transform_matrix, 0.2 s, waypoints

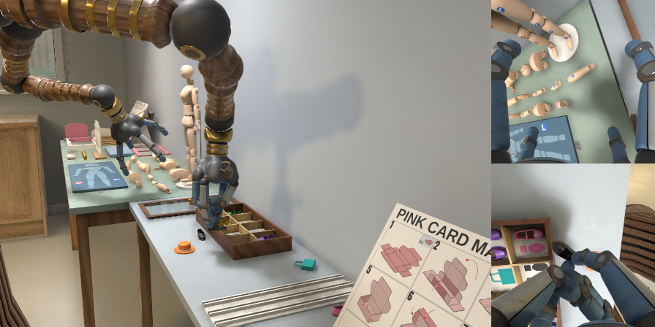R 556 -158 93, -11 -11 -99, -74 67 1, 0, tips 0 35 114, 10 0 178, 0 -8 139, -10 0 179. L 447 467 180, 52 35 -78, 45 -89 -10, 195, tips 0 110 179, 110 0 179, 0 -110 179, -110 0 179. Base. Camera 279 -1301 500, 30 93 -21, 95 -31 0
right matrix: -0.665 -0.738 -0.113 0.556 -0.729 0.675 -0.114 -0.158 0.160 0.007 -0.987 0.093; gripper: 0.000; thumb: 0.000 0.035 0.114; index: 0.010 0.000 0.178; middle: 0.000 -0.008 0.139; ring: -0.010 0.000 0.179
left matrix: 0.727 0.451 0.517 0.447 0.300 -0.887 0.351 0.467 0.617 -0.100 -0.781 0.180; gripper: 0.195; thumb: 0.000 0.110 0.179; index: 0.110 0.000 0.179; middle: 0.000 -0.110 0.179; ring: -0.110 0.000 0.179
base: 0.000 0.000 0.000

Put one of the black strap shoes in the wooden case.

right matrix: -0.871 -0.489 -0.046 0.567 -0.482 0.868 -0.119 -0.148 0.098 -0.082 -0.992 0.092; thumb: 0.000 0.034 0.121; index: 0.004 0.000 0.175; middle: 0.000 -0.016 0.128; ring: -0.004 0.000 0.175
left matrix: 0.727 0.451 0.518 0.448 0.300 -0.887 0.352 0.467 0.618 -0.101 -0.780 0.180
